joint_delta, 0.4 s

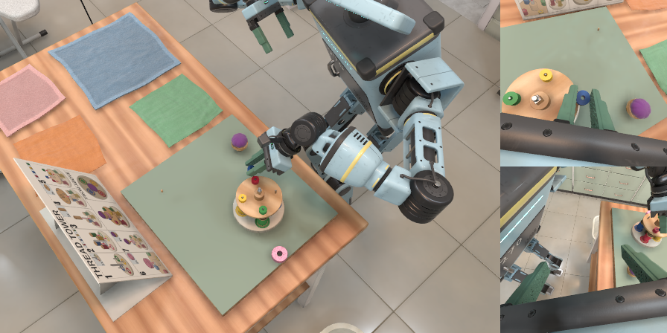R joints 100 32 -33 123 -61 89 -30, 326 -61 275, -21 74 -64, 83 48 28, 110. L joints 130 59 -91 122 -108 67 50, 545 219 153, 63 -21 -75, -32 -95 0, 20. Torso joints 417. Base. Camera 816 772 1202, -22 -46 -86, -90 43 0

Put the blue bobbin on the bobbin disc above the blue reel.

R503500500499501501501500 L518627504550545500426492 T499
